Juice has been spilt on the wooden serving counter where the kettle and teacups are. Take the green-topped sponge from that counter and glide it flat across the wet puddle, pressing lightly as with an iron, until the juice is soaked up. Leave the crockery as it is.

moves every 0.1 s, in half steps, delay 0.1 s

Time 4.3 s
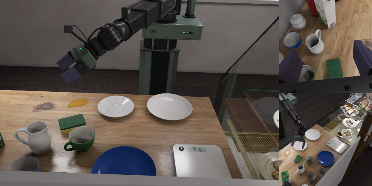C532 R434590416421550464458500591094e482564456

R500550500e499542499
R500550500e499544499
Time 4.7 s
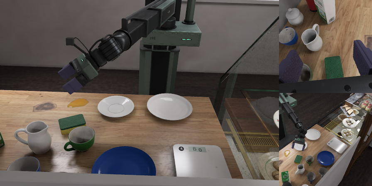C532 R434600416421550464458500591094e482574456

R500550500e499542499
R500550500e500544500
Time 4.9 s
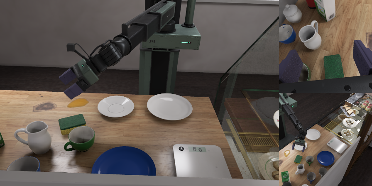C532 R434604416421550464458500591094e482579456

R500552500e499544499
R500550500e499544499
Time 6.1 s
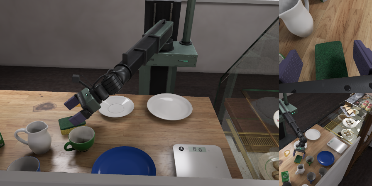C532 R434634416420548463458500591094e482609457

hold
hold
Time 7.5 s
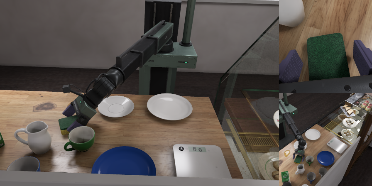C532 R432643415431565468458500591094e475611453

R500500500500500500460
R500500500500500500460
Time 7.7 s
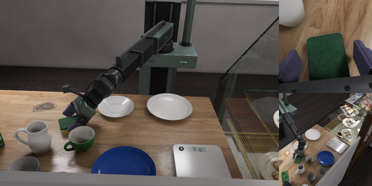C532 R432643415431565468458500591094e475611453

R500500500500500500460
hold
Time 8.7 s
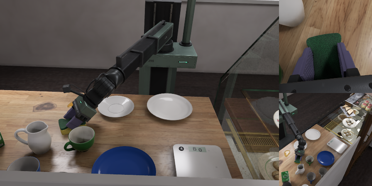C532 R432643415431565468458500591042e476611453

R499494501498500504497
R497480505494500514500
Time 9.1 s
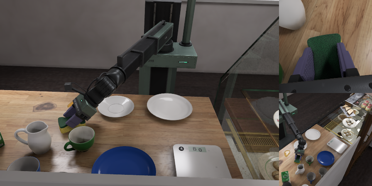C532 R432640416427560467459500591041e477611455

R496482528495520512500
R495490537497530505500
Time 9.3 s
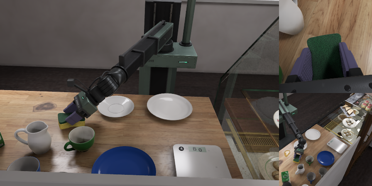C532 R431638419422555469463500593051e478611456

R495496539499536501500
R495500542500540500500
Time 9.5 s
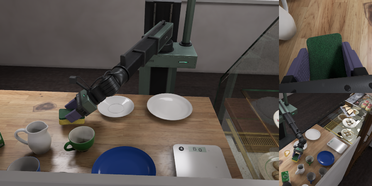C532 R431637423418553479475500597058e480611457

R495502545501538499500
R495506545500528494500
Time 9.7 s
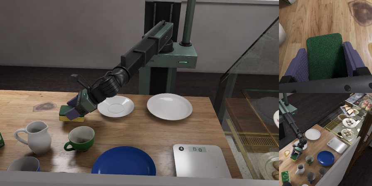C532 R430637428416554491490500599062e480611455

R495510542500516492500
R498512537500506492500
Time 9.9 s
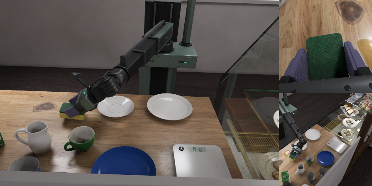C532 R430638433417555498498501600063e480611456

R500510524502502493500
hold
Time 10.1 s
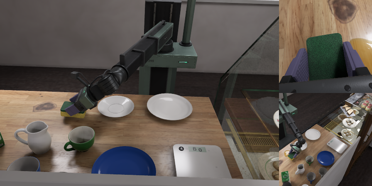C532 R430639436418558500500500600054e479611459

hold
R500500500
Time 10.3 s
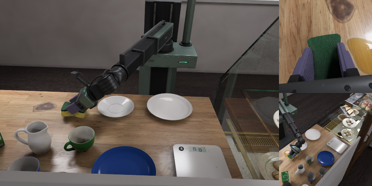C532 R430640437419558500500500600041e479611460

hold
R500504506499500496500
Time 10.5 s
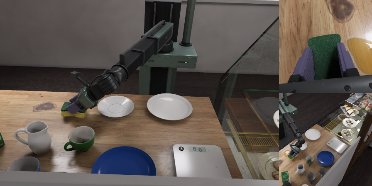C532 R430640437419558500500500600041e479611460

R501512516499500490500
R501516528499500487500
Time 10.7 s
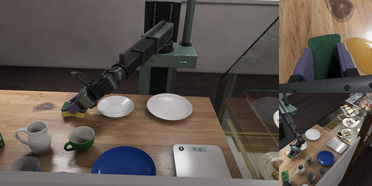C532 R430641438420560500500500600041e478611460

R501516537501500486500
R500512543
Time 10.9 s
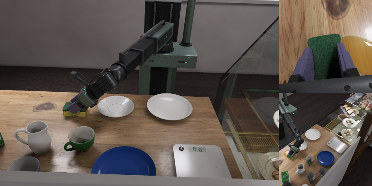C532 R430642440422563500500500600041e478611463

R502506544
R500504545500500497500
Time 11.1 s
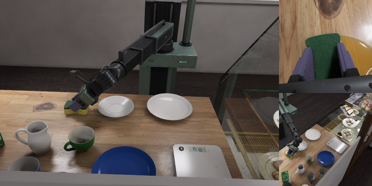C532 R430643446425566500500500600041e477611467

R499502547
R499500547
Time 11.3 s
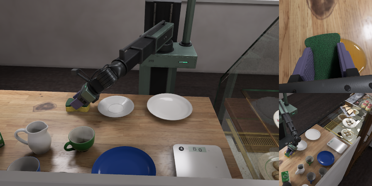C532 R430644450425566500500500600042e477611472

R499498547
R499500547
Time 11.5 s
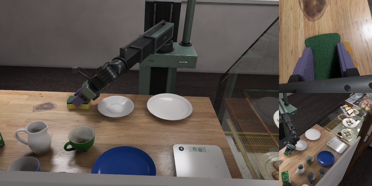C532 R430643456425566500500501600041e477611477

R500500545
R496500544
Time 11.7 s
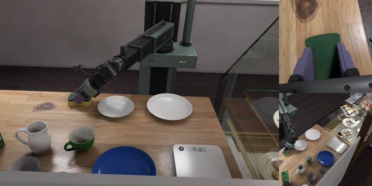C532 R430643460425567500500501600041e477611482

R489500539
R483500523
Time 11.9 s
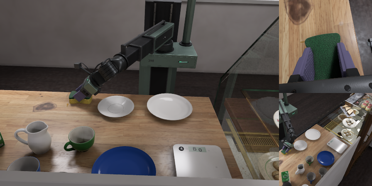C532 R430643464425566500500500600041e478611486

R479500500
R480500480
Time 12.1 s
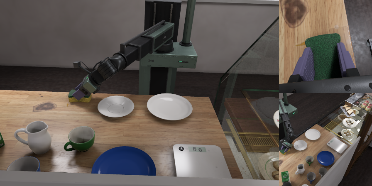C532 R428643467425567500500500600041e476611489

R487500464
R494500454
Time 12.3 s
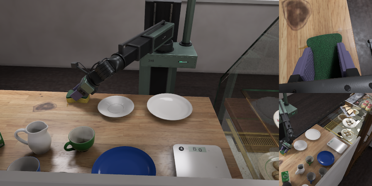C532 R426643465425567500500500600041e475611487

R499500450
R500500452
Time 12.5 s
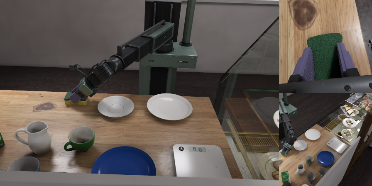C532 R426643461425567500500500600041e474611482

R500500452
R499498450499500501500
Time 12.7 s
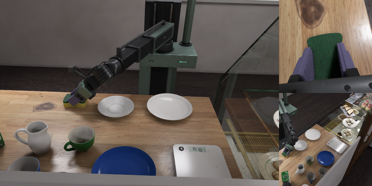C532 R426643455425567500500500600041e473611478

R499496450500500503500
R499490450500500508500
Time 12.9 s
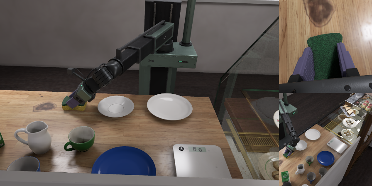C532 R426643450425566500501500600041e473611473

R497480452499500517500
R498474456499500520500
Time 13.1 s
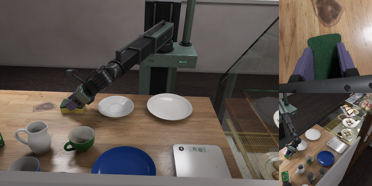C532 R425642445422563500501500600041e474611468

R498474464500500518500
R499480474501498513500
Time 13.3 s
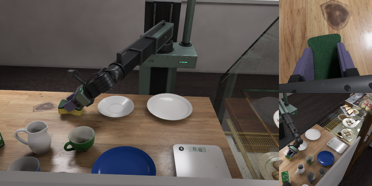C532 R425639440418557501501500600041e475611463

R501490489
hold
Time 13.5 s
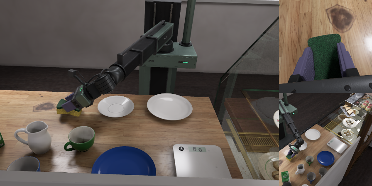C532 R425638438416554500500500600041e476611460

hold
hold
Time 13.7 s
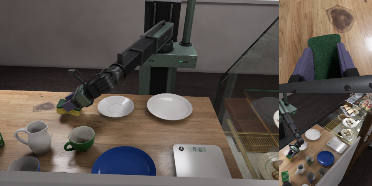C532 R425637438416554500500500600041e476611460

R502500490500496500500
R504500480500490500500
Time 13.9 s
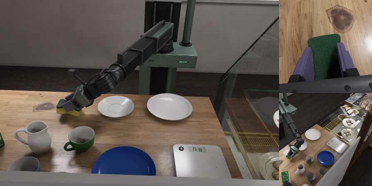C532 R425637438416554500500500600041e476611460

R510500467500482500500
R514500455500474500500
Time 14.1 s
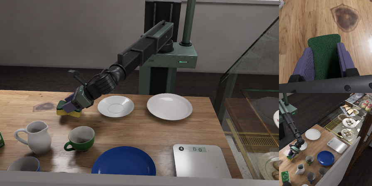C532 R426637436416554497496500600041e477611460

R516500446500468500500
R516500440500466500500
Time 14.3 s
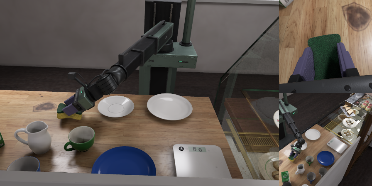C532 R428637429417554487484500599041e478611459

R517500444500468500500
R516502451499472499500
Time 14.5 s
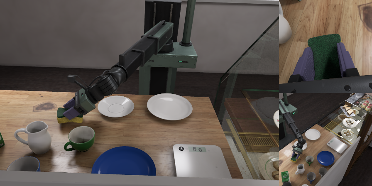C532 R429637424418554479474500597041e478611457

R513510464502478493500
R510520475505486488500
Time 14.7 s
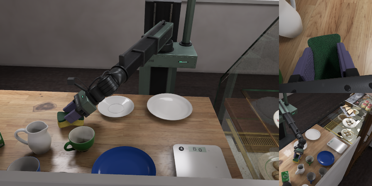C532 R431637419421554470464500593041e478611456

R506524486507492483500
R503524495507498483500
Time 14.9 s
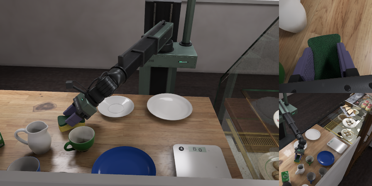C532 R432640416427559467458500591041e478611455

R501516499505500490500
R501506501502500496500
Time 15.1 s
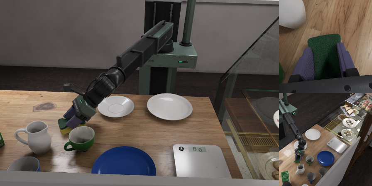C532 R432642415430563467458500591041e476611454

hold
hold
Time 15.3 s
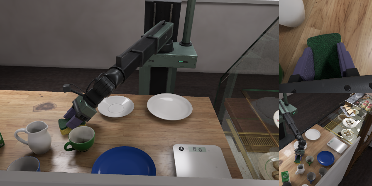C532 R432643415431565468458500591041e476611454

R500502500500500500540
R500502500500500500540
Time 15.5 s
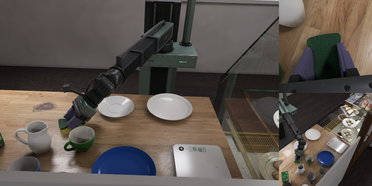C532 R432643415431565468458500591041e476611454

R500500500500500500540
R500500500500500500536
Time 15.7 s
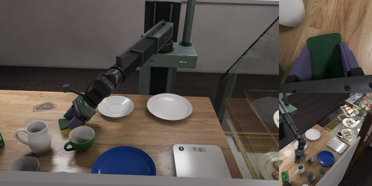C532 R432643415431565468458500591057e476611454

hold
hold
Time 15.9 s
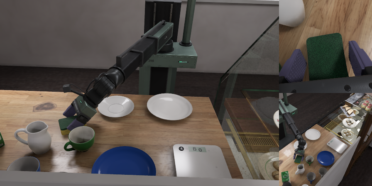C532 R432643415431565468458500591085e476611454

hold
hold
